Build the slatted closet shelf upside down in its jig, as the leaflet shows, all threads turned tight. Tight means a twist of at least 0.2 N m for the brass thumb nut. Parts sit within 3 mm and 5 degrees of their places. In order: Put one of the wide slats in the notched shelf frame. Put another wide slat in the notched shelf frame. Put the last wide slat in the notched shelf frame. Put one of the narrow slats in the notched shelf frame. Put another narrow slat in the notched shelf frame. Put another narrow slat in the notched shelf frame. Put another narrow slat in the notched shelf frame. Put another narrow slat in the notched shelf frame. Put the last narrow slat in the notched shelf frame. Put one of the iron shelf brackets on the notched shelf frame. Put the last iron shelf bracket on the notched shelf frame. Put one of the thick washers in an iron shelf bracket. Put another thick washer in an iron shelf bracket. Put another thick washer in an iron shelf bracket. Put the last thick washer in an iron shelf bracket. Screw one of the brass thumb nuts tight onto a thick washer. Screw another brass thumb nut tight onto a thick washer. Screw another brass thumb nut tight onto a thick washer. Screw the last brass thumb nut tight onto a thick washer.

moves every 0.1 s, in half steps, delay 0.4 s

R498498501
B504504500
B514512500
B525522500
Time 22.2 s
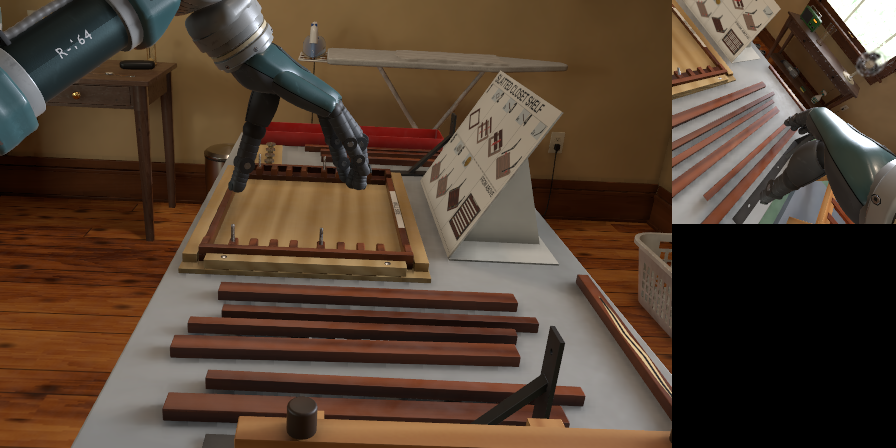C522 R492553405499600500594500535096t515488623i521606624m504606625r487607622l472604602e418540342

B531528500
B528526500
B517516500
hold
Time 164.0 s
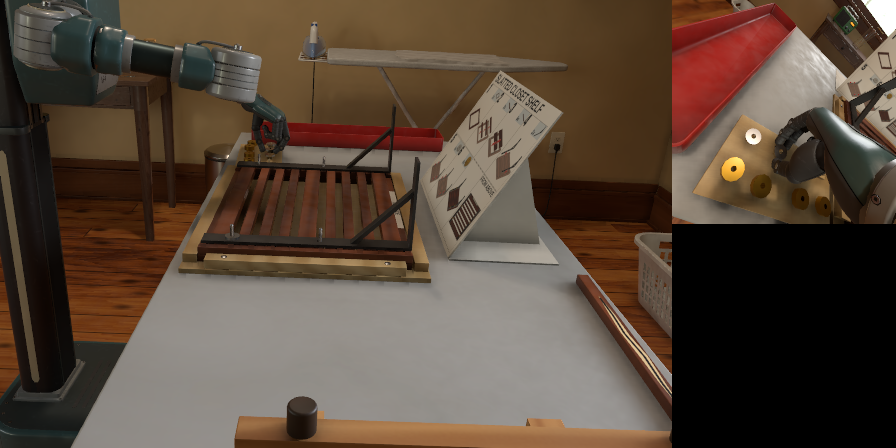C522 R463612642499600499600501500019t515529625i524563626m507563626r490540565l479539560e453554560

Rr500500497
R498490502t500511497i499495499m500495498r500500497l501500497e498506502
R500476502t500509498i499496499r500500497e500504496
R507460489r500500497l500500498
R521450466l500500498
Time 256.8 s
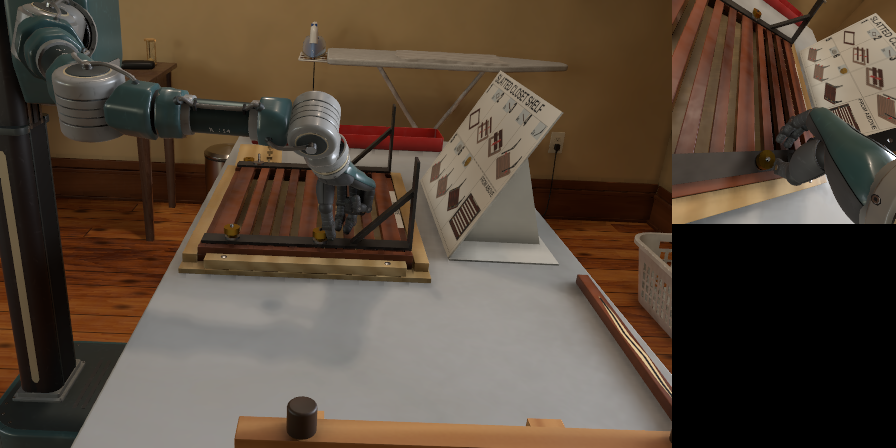C522 R504603491500600500549500587024t511528624i524568625m507567625r490539563l478540556e412551476

Rr500500501l501500501
Rt499501499
Rr500500501
R496498502t499504500i500498500m500498500
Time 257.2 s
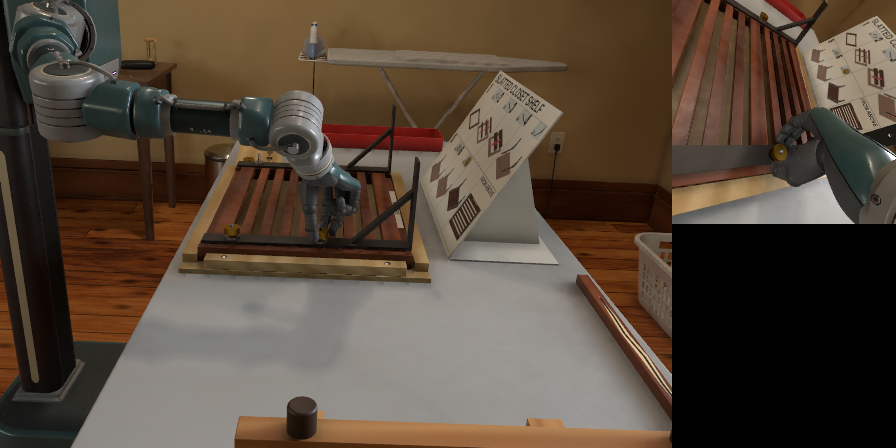C522 R499603489500600500550500587028t516525625i524568625m507567625r490540565l478540558e409550474

R494498503i500496500m500496500
R492500501500502500500t500504500m500496500
R494500503500506500500t500499500i500496500m500496500
R496500502500516500500i500498500m500498500
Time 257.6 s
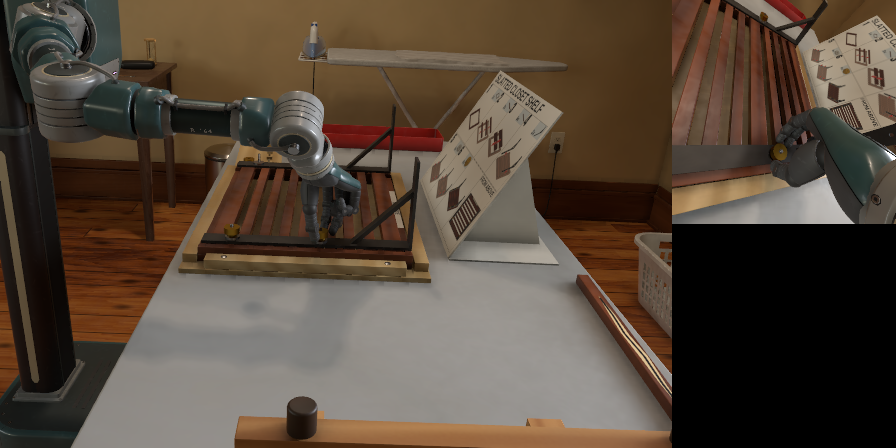C522 R499603490500600500549500587026t515526624i524567625m507567625r490540566l479540559e409551474

R496500502500546500500t501509498i499497499m500497499r500500499
R496500500498574500500t502519495i499494498m499493497r500500497l500500497
R496498500500588500500t504527490i498489496m499489494
R498498502500586500500t505526490i498488496m499486494r500500497
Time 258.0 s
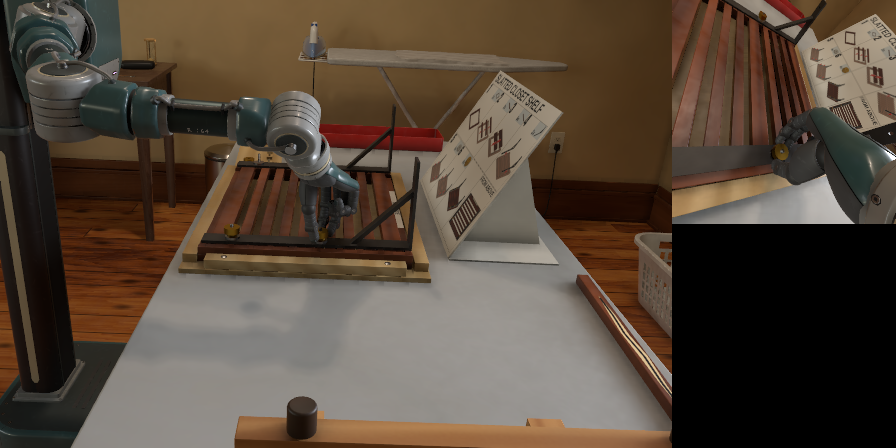C522 R499603490500600500554500584022t514527624i524563625m507563625r490540566l479540559e407550473

R498498502500584498500t505526491i498486496m499485494r500500497l501500498
R498496504500582498500t505520493i498489496m500488495r500500497l501501498
R496498504500582500500t505517495i498491497m500490496r500500497l500501498e494486497
R498498502500584500500t506519494i498491497m500489495r500500497l500500498
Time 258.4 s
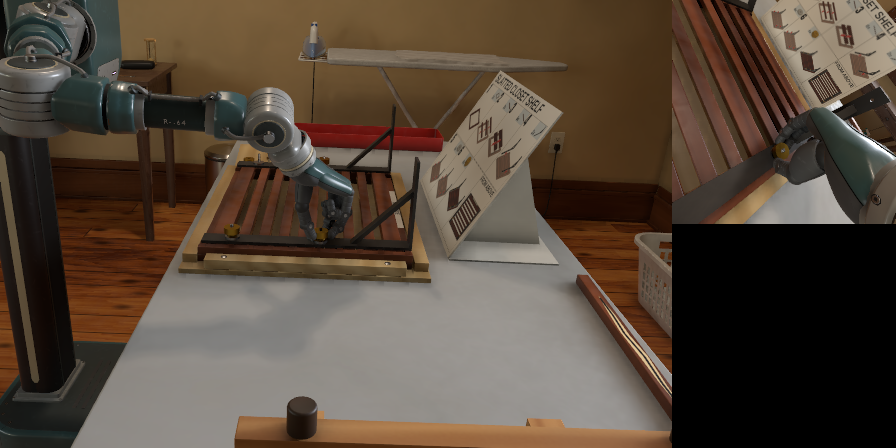C522 R498603489499600500589501545017t513531623i524563625m506563625r490540563l479540557e397548468

R498498502500588500500t507522492i498490496m499486494l500500498
R498498500500592500500t507525491i498489496m499484493r500501498l500501498
R496498500500596500500t507526490i498489496l500501498
R496498500500598500500t508525490m498483492r499501499
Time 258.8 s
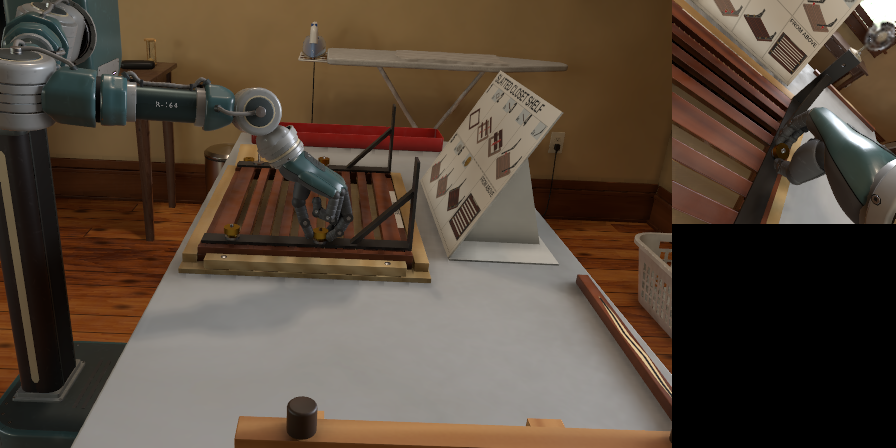C522 R498603490499600500600501491017t512531624i524562625m507564625r491540559l479540554e395545468

R496498500498594500500r499501499l500501499
R496498500498578500500
R496496500500558500500t508517495i498492498m500488496
R494496499500532502500t503505499i499498499m501496499l500499500
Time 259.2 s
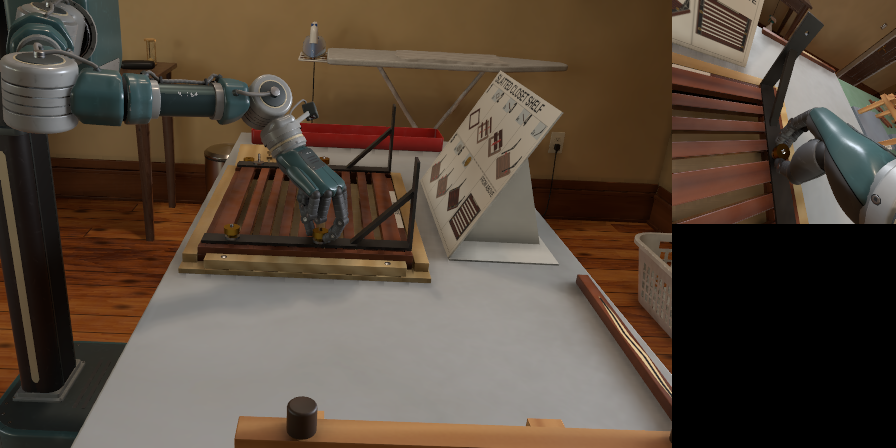C522 R499603490500600501574501433016t510532623i524561624m506564625r490541557l479541551e404548471

R494498499500514502500t501499500i500501500m501500500r500499501
Rt502498500i499502500m500501499
R494498501t502498500i499502500m500501499
Rt500498500i500501500m500503500
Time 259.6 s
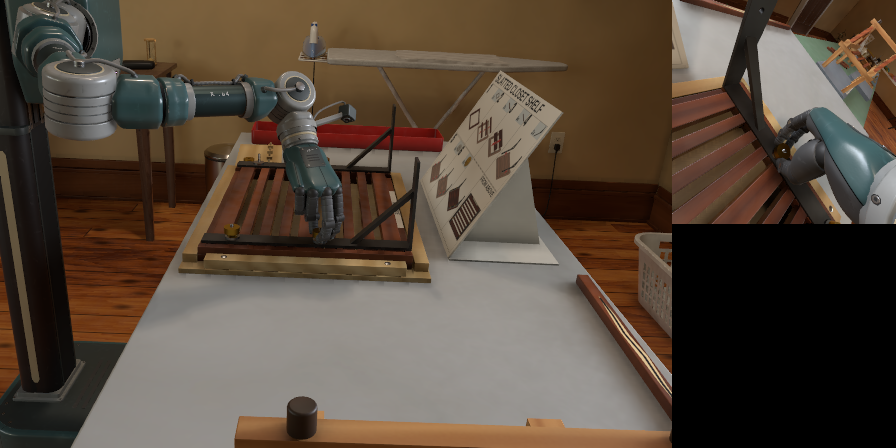C522 R499603490500600500543500410015t508533623i525560625m505565626r490542556l478542551e411550475

Ri500501499
hold
R498498502500496500500
R498498502500482500500
